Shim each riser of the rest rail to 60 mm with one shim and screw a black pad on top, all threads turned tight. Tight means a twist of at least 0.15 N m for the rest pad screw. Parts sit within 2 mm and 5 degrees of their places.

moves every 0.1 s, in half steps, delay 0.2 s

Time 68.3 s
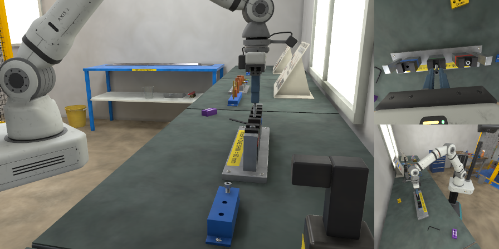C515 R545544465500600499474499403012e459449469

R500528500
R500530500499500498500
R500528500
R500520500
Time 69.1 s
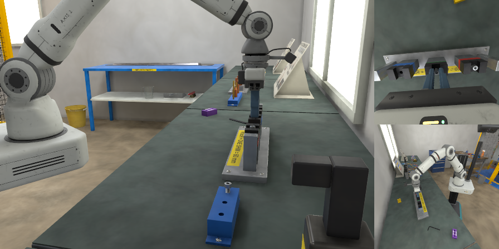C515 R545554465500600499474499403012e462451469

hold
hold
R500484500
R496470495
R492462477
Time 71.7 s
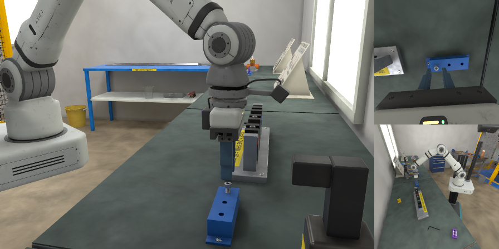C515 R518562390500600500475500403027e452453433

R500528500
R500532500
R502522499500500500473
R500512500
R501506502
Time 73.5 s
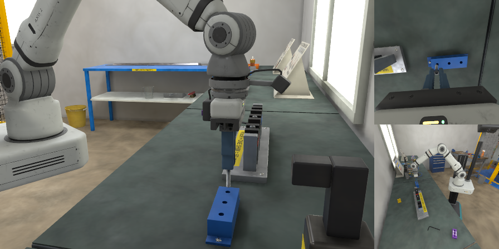C515 R518558390500600500475500403012e451451434

R532452599
R536466613
R537476618
R538484620
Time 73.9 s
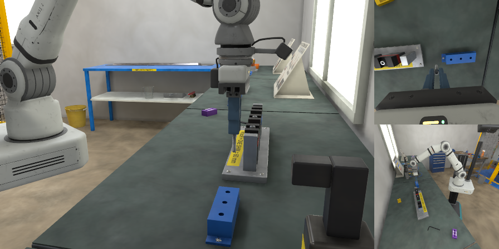C515 R524545407499600500475500403012e449446443

R540488620
R540490620
R540490620
R538490620
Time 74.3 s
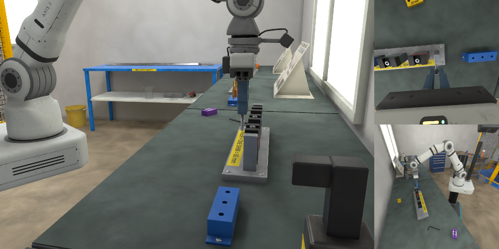C515 R532542431499600500475499403012e450444453

R538490620
R538490620
R540492620
R538494620
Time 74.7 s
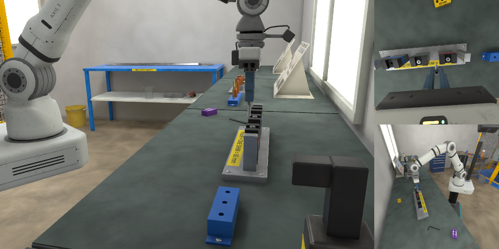C515 R540539455499600500475499403012e454445463

R537496618
R534504607
R529510589
R519518561
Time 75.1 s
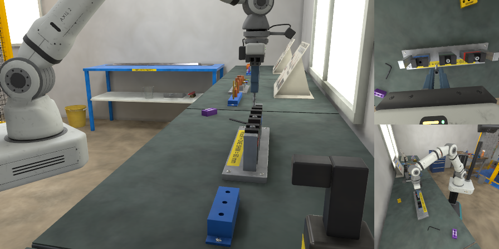C515 R548538478499600500475499403012e459449473

R512520534
R506512513
hold
hold
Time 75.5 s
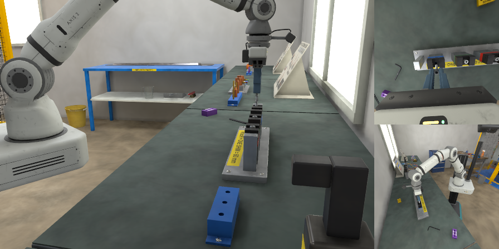C515 R552542489499600500475500403012e464453480

hold
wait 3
R500508500
R500518500498500501500
R498526501
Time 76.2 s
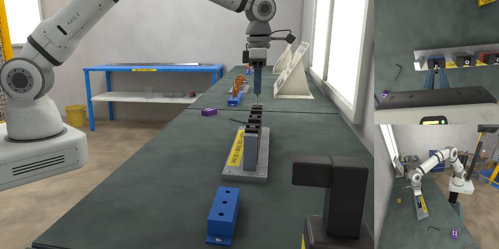C515 R552542489499600500475500403012e464454480

R500528500
R500528500499500498500
R499528498
R500528500
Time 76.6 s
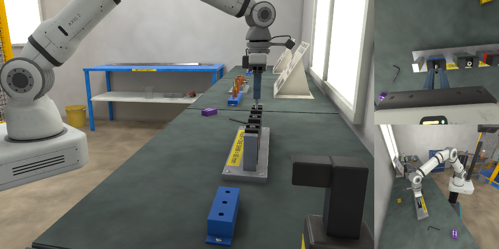C515 R552547490499600499475499403012e465455480

R500526500
R500520500
R500510500500500500510
hold
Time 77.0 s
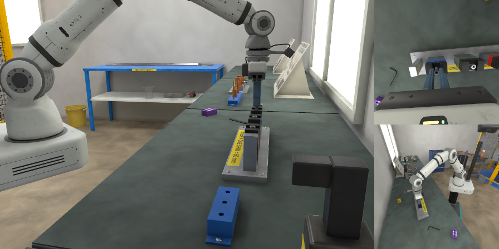C515 R552552489499600499475499403012e467457480

hold
R500500500
hold
hold
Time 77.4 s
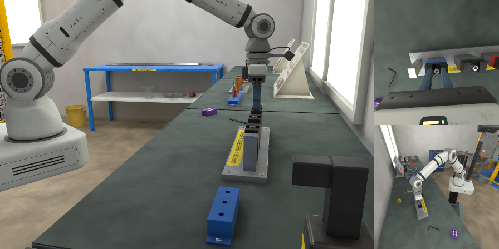C515 R552554489499600499475499403022e467457480

R498484501
R497468505501502502500
R496462522503510510500
R494474545507518519504
R491500579513530532500
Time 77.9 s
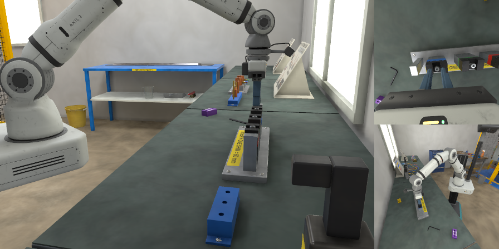C515 R551550490498600499474499404022e466456480

R488518605518538543500
R488532626526546549500
R488538636533550551500
R487544639537550550500
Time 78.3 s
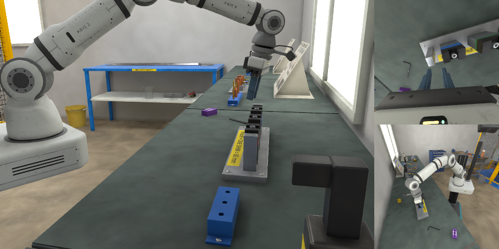C515 R550550507477597511454499411026e473465485

R490548634540548545500
R494558612534540534500
R498562582527530523500
R498558546518518512500
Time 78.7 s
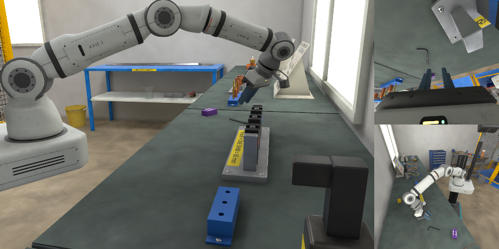C515 R548557531458582540430499429026e484486490

R500546523510510506500
R502526506
hold
hold
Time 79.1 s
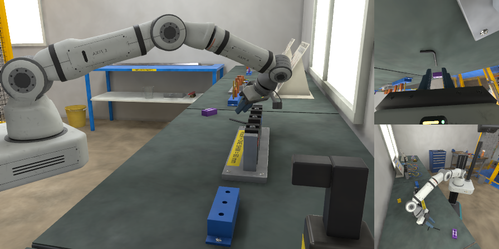C515 R548569542457570557420500440026e487496491

hold
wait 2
R499516502
R497534505501500502500
R499542502
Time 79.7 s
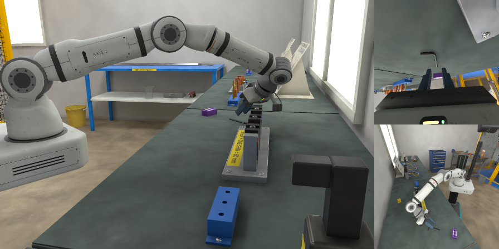C515 R548570542457570557420500440026e487497491

R500534500500500500474
R499520498
hold
R501502502
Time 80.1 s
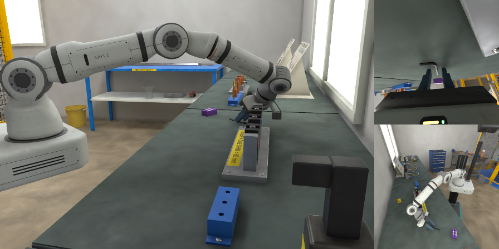C515 R548577543457570557420499440021e488502492

hold
hold
hold
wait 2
R500484500
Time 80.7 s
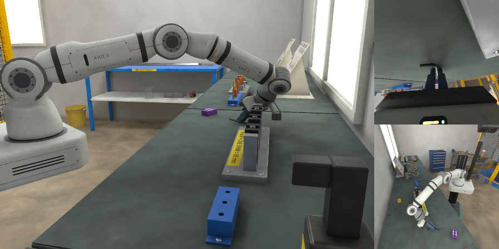C515 R548577543457570557420500440006e488502492

R499462496498500501500
R499428488495504497500
R498408471490508493500
R499398446479514485500
R499404421469522480500
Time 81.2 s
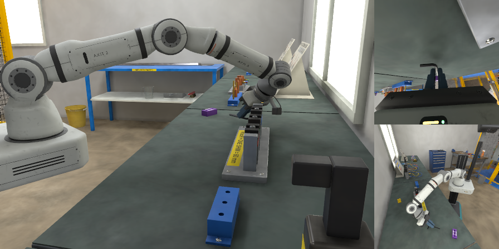C515 R548571542458571557419499441006e487497491

R498418397458528476500
R498436382452532476500
R497454372448534477500
R498464368444534478500
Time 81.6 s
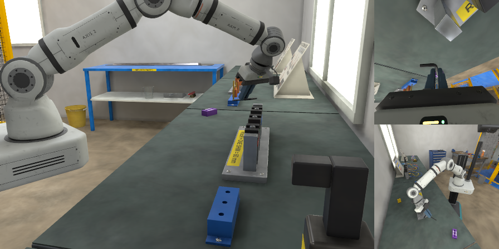C515 R548554531472582549413499451006e476470486

R496468366441534481500
R494468367440536486500
R493468365441536490500
R491466363440536492500
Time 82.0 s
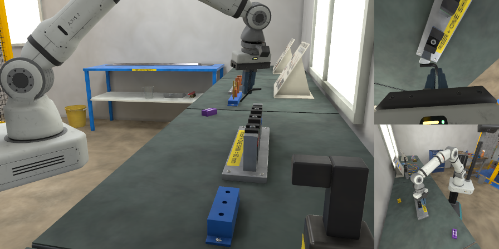C515 R546544502495599515403499475006e463453481

R489464364439536496500
R487464366438536501500
R486468367439536505500
R484474369440536507500
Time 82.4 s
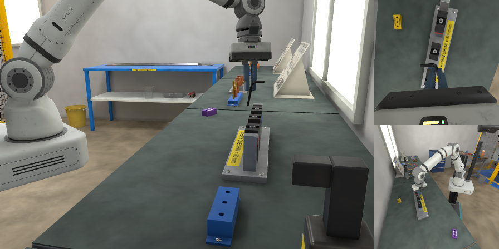C515 R544537475499597476400499500006e457448479

R485488386446532509500
R489502408457526510500
R492520440471516508500
R495526468485510504500
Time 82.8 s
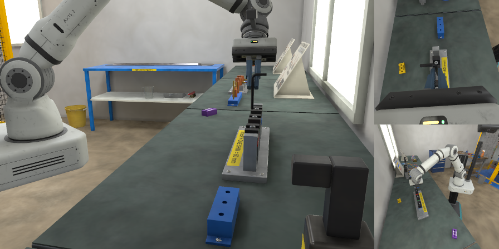C515 R541532453488583445402499521006e462451477

R497520490492504502500
hold
hold
R500498500
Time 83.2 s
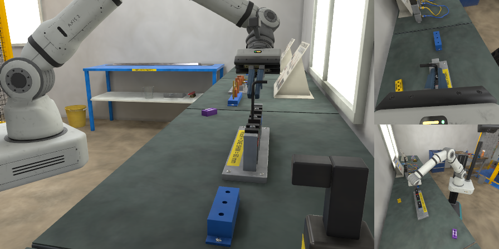C515 R539536442477571433405499532006e467457476

hold
hold
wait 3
R501510502
R501520504499500502500
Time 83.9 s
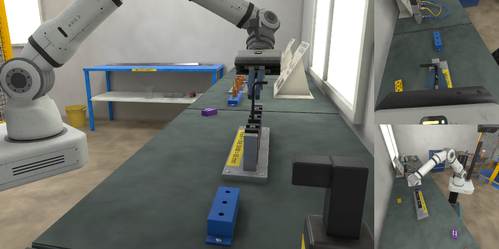C515 R539536442477571433405499532006e467457476

R503522503
R502518501499500502500
R499512498
R499510498
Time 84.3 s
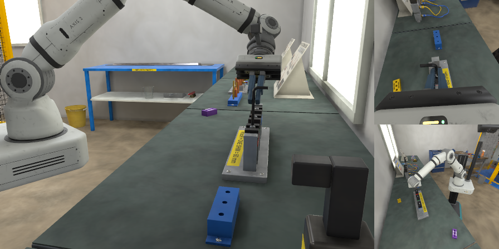C515 R540539442476570433405498532006e469459477

R500510500
hold
hold
hold
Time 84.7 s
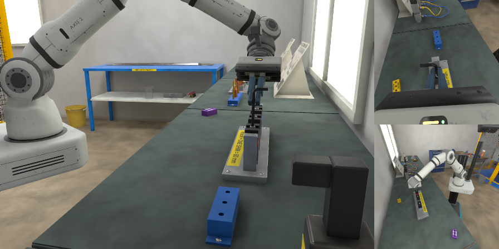C515 R540540442476569432405499532006e469459477

R499506498
R499502498
R502502499502494499500
R504502501502490499500
R501502504500490500500
R497502503500496500500
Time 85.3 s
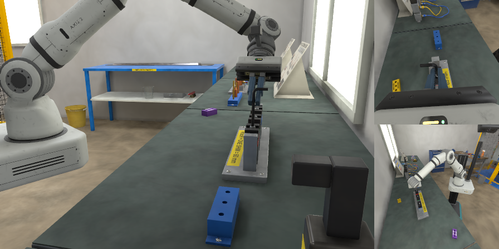C515 R540540442477570432405498531006e469459477

R494502500502504499500
R493502496502512499500
R498504492501516502500
R504504493501514502500
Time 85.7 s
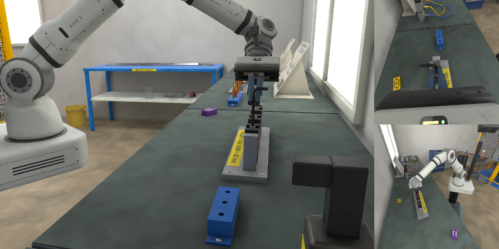C515 R539540443480570431404499527006e468458477

R505504496500510500500
R504504501
R501506504500494500500
R499508502502488499500
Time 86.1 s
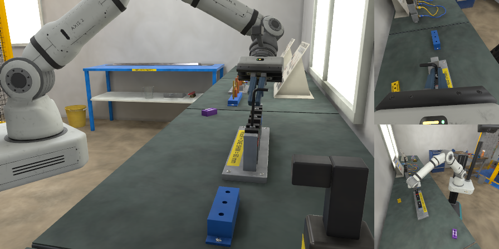C515 R540540442473570434407498536006e471461476

R498510501502490499500
hold
hold
hold
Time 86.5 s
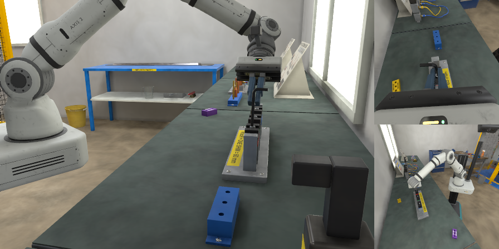C515 R539540442476570432405499532006e469459477

hold
R500500500
R500492500
R500484500
R499478498
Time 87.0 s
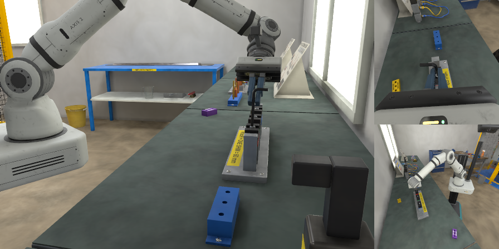C515 R540540442476569432405498531006e469460477

R500484500
R500494500
hold
hold
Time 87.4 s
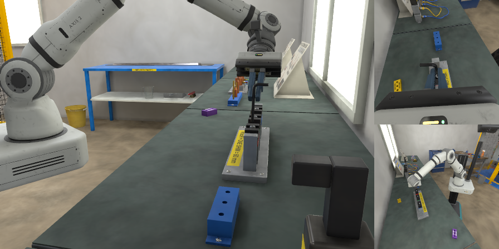C515 R540537442476570433405498531006e468458476

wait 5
R500508500499498498500
R500514500499496496500
R500516500
R500514500499498498500
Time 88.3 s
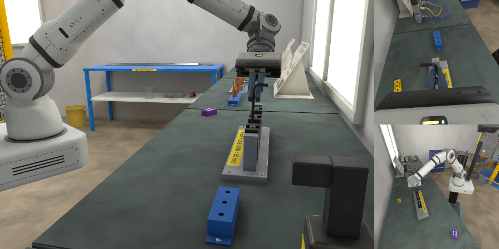C515 R540538442477570432405499531006e468458477

R500514500
R500512500
hold
hold
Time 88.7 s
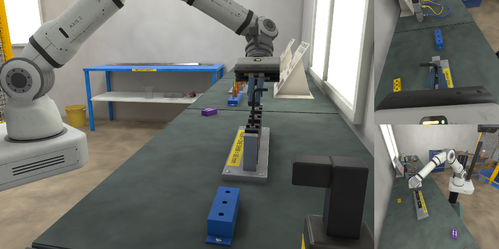C515 R540540442479570432404500529006e468458477

hold
R500502500500500500510
R500502500500500500509
hold
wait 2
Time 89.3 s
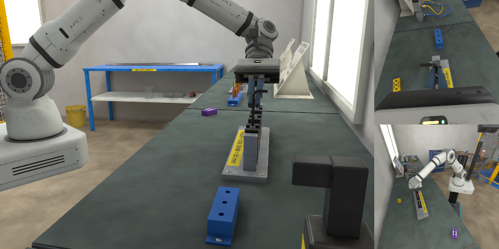C515 R540541442479570431404500529007e469459477

hold
R502494506
R505490517
R507486525506498498500
R509486524513492496500
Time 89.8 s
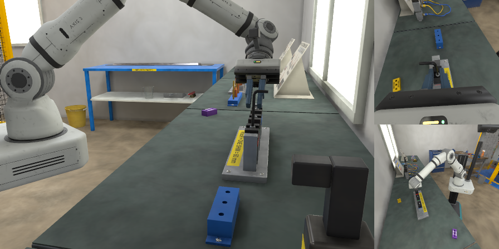C515 R540541443479570432404500529015e469459477

R507486517528486494485
R505488511543480492500
R504488505556476491500
R502490501562472491500
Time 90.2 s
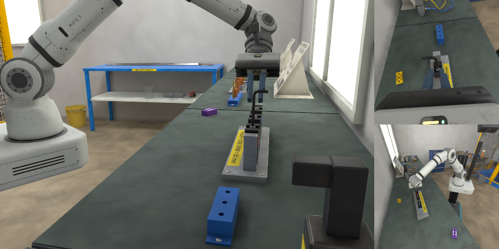C515 R541539447484576437403500525015e466456477

R501490502563472495500
R499488502562472499500
R499488502554476501500
R499490502540482501500
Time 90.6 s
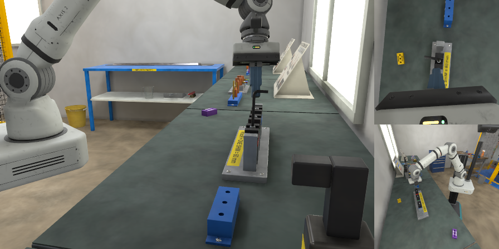C515 R542537448497596471400499507000e457447469

R499496502525490501500
R499498502
hold
R500498500500500500500
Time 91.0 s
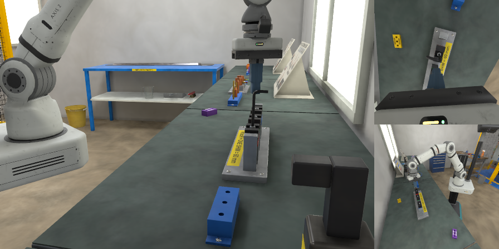C515 R542535449499600498400499494000e455446462

R500500500
hold
hold
hold
R515502486500494500500
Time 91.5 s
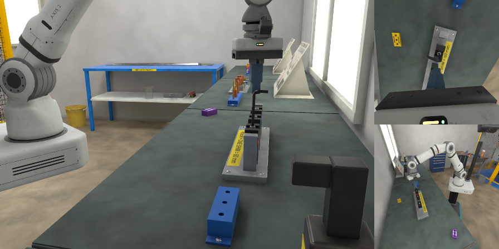C515 R542535449499600501400499493000e455446462

R527502470499488498500
R525504447499486498500
R505502436500488500500
R474500439500488500500
R450500456500488500500
